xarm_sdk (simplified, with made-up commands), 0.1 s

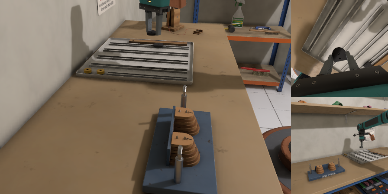R 742 -30 943, 0 0 -100, 79 -61 0, 40. Camera 589 958 1213, 16 -86 -48, -98 -18 1
arm.set_servo_cartesian([741.8, -29.6, 943.5, 180.0, 0.2, 52.5])
arm.set_gripper_position(309)

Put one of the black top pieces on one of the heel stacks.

arm.set_servo_cartesian([719.5, 57.5, 944.0, 180.0, 0.2, 75.8])
arm.set_gripper_position(262)
